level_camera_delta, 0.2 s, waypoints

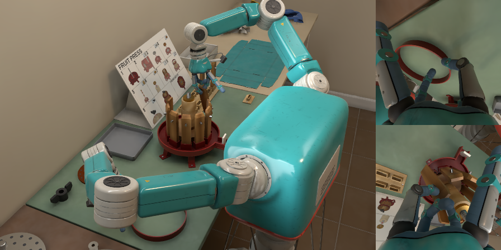R 58 758 1275, 14 98 -15, -68 -2 -74, 7, tips 0 -7 117, 98 0 107, 0 13 125, 18 0 80. L -181 927 847, 34 94 -1, -94 34 1, 20, tips 0 17 123, 96 0 108, 0 -16 123, -93 0 111. Base. Camera 1760, 0 59 81, 100 0 0

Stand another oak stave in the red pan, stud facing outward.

R499501498500500500493t500505497i500500500m500490496r500500500 L500500500500500500499t500500500i500500500m500500500r496500497 B500500500
